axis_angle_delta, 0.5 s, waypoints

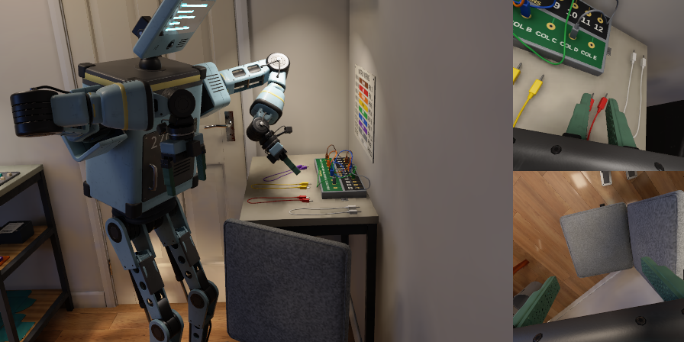R 377 -264 247, 0 0 -100, 1 100 0, 110. L 397 303 100, 69 10 -72, 45 -84 31, 22. Base. Camera 1125 -1091 637, -51 80 -32, 85 52 -6

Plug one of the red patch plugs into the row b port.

right position: 0.0 0.0 -0.1; rotation: -0.03 0.09 1.00 0.5
left position: 0.5 -4.3 -4.3; rotation: 0.72 0.10 -0.69 25.2
base: 0.0 0.0 0.0
